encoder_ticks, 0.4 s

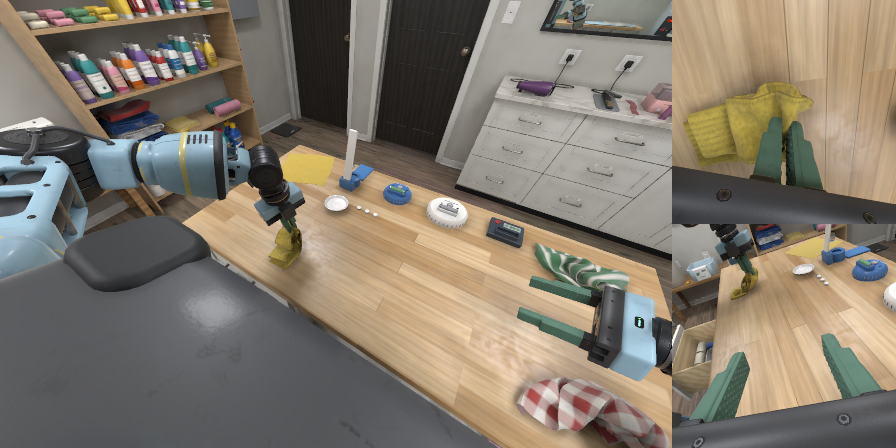R joints 37 27 -7 110 -88 79 -48, 464 -143 1017, 17 92 -34, 98 -18 -2, 68. L joints 101 72 -100 110 79 -67 -69, 448 387 904, 15 -4 -99, 93 -33 15, 6. Torso joints 472. Base. Head 32 47. Camera 137 42 1392, 58 36 -73, 53 -85 0
2472,2360,1968,3296,1044,2952,1504,68,3199,2866,907,3297,2941,1285,1262,6,472,0,0,2048,2413,2582

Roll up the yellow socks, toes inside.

2472,2360,1968,3295,1044,2952,1504,68,3184,2957,917,3418,2845,1357,1385,5,472,0,0,2048,2413,2583
